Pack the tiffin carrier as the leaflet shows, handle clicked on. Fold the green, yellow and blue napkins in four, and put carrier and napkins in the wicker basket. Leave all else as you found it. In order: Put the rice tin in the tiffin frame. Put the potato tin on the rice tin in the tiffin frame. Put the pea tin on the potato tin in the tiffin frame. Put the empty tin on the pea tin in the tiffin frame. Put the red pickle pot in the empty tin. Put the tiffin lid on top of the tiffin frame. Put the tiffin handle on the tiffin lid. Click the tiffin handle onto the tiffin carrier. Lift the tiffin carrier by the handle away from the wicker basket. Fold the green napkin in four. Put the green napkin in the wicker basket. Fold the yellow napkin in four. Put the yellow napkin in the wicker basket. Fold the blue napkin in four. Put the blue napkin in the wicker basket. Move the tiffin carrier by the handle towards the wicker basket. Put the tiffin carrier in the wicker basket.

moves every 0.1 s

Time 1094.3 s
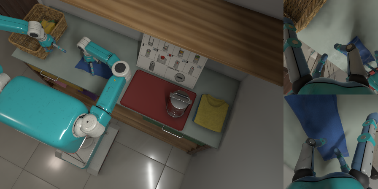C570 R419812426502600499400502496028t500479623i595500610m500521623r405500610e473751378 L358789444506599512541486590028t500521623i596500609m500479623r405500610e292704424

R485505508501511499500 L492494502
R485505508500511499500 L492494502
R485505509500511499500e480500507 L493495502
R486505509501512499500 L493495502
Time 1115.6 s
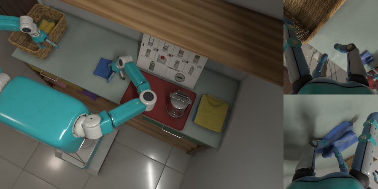C570 R449825419451585517419448528016t500485623i595500609m500515623r405500609e506771345 L350784448506599512541486590028t500521623i596500609m500479623r405500610e281707421

R502498498500500498500
R501499498499500499500
R501499499499500499500
hold
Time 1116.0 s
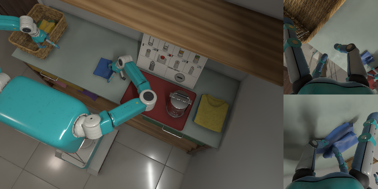C570 R450825419453586517418450529016t500485623i595500609m500515623r405500609e506771345 L350784448506599512541486590028t500521623i596500609m500479623r405500610e281707421

hold
hold
R500496499500500499500
R499493499500500497500
R499490500499500495500
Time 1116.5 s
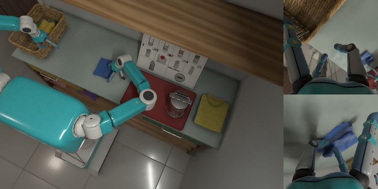C570 R450823419455588516417452529016t500485623i595500609m500515623r405500609e506769345 L350784448506599512541486590028t500521623i596500609m500479623r405500610e281707421

R498489501498500495500
R496489501498500494500
R494489501498500493500
R493490502497500493500
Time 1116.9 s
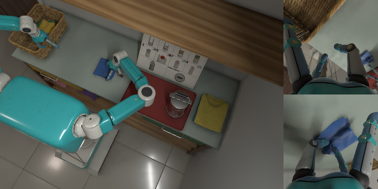C570 R449819419464592513413461531016t500485623i595500609m500515623r405500609e505765349 L350784448506599512541486590028t500521623i596500609m500479623r405500610e281707421

R491491503497500493500
R490493504498500493500
R490493504498501492500
R489494504498501492500
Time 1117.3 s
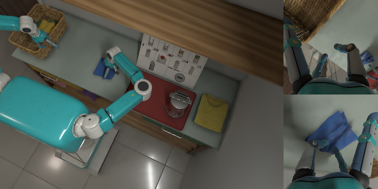C570 R445817421474596510409473532016t500485623i595500609m500515623r405500609e500761356 L350784448506599512541486590028t500521623i596500609m500479623r405500610e281707421

R488494504498500493500
R488496504498500493500
R488497504498500493500
R487500504497500493500
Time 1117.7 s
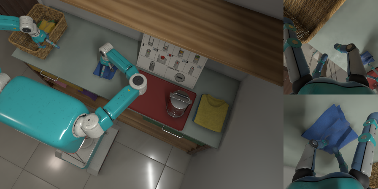C570 R440816423485599506407483533016t500485623i595500609m500515623r405500609e494758363 L350784448506599512541486590028t500521623i596500609m500479623r405500610e281707421

R486501505497500493500
R486503505498500493500
R485504505498500493500
R487504504498500494500
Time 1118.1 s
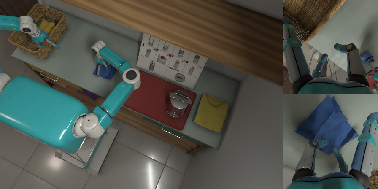C570 R434818426495600502406494534016t500485623i595500609m500515623r405500609e486758370 L350784448506599512541486590028t500521623i596500609m500479623r405500610e281707421

R489503504499500495500
R492503503499500496500
R494501502499500497500
Re495496503
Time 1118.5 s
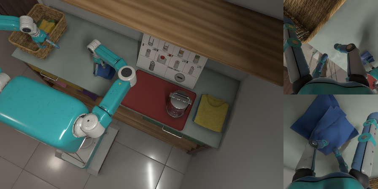C570 R431819427500600500406500534016t500485623i595500609m500515623r405500609e480758374 L350784448506599512541486590028t500521623i596500609m500479623r405500610e281707421

R499499499
hold
hold
Rt500490500i501500499m500492499r499500499
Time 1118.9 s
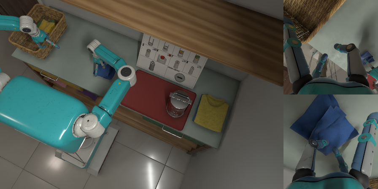C570 R431820427500600500406500534016t500485623i595500609m500515623r405500609e480757374 L350784448506599512541486590028t500521623i596500609m500479623r405500610e281707421

Rt500485500i492500506r508500506
Rt500474504i491500507m500492499r509500507
Rt500474503i486500510m500495499r514500510
Rt500474500i489500507r511500507
